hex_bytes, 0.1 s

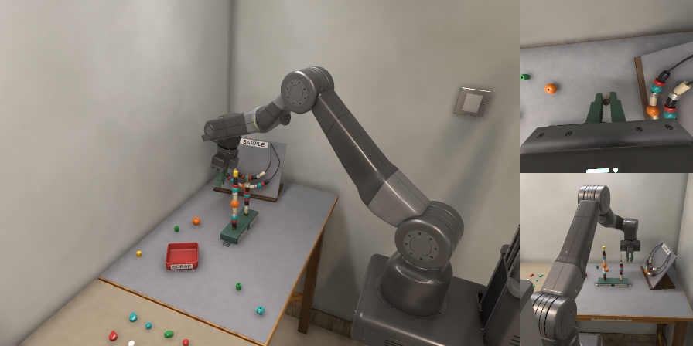R -104 652 1155, -16 98 7, 40 0 92, 12. Base. Camera 748, 3 47 88, 100 -5 0

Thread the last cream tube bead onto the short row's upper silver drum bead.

7727C46F5800800800EAF800800800
